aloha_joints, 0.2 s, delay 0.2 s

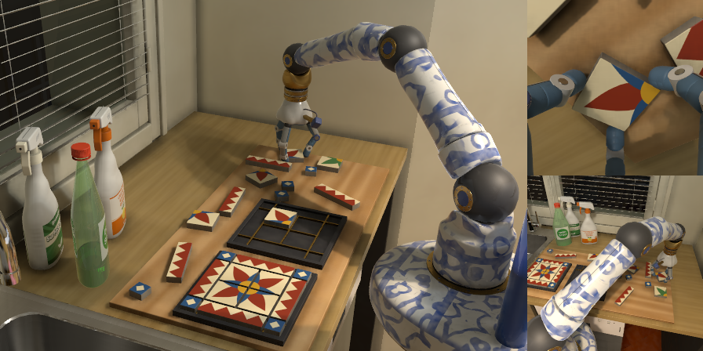R joints 31 49 15 66 -12 66 -54, 602 -226 29, 1 0 -100, 79 62 0, 62, tips 0 -36 146, 35 20 147, -35 20 147. Torso joints 526. Base. Camera -154 1077 725, 48 -75 -45, -83 -56 4
[0.533, 0.862, 0.256, 1.149, -0.209, 1.151, -0.942, 0.44, 0.000, -0.036, 0.146, 0.035, 0.020, 0.147, -0.035, 0.020, 0.147, 0.526, 0.000, 0.000, 0.000]

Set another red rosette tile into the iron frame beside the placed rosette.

[0.532, 0.862, 0.254, 1.149, -0.208, 1.150, -0.934, 0.31, 0.000, -0.030, 0.145, 0.025, 0.014, 0.145, -0.025, 0.015, 0.145, 0.526, 0.000, 0.000, 0.000]
